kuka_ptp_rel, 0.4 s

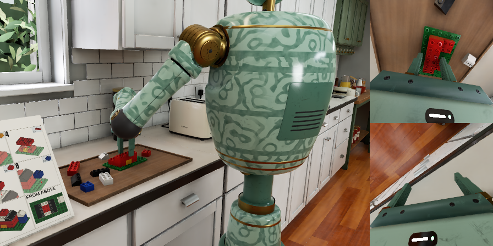R joints 39 -18 49 90 95 128 87, 437 -366 985, 0 0 -100, 0 100 0, 110. L joints 17 39 -21 101 85 -124 4, 395 332 972, 0 0 -100, 89 45 0, 43. Torso joints 503. Base. Camera -778 763 1374, 84 -50 -22, -50 -86 4

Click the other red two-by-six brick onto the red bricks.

R: PTP_REL {A1 -0.01, A2 -0.05, A3 -0.04, A4 0.00, A5 -0.02, A6 -0.03, A7 0.07}
L: PTP_REL {A1 2.72, A2 5.40, A3 2.83, A4 2.20, A5 11.02, A6 -7.03, A7 -3.27}
L: GRIP(55.3)
